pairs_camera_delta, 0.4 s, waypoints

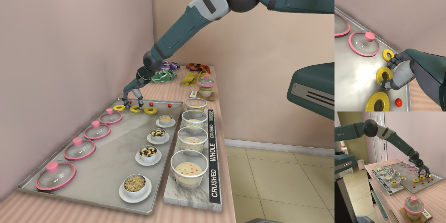R -151 -24 811, 6 89 44, -88 -16 44, 51, tips 15 14 124, 24 80 125, 6 80 125. Base. Camera 375, -2 -89 -46

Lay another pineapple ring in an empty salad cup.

position x=+3 y=+4 z=+0 rotation rx=+0.1 ry=-0.1 rz=+0.1 grip=+1 thumb thumb_x=+0 thumb_y=-1 thumb_z=+1 middle middle_x=+0 middle_y=+1 middle_z=+0 | base forward=+0 left=+0 turn_left=+0.0
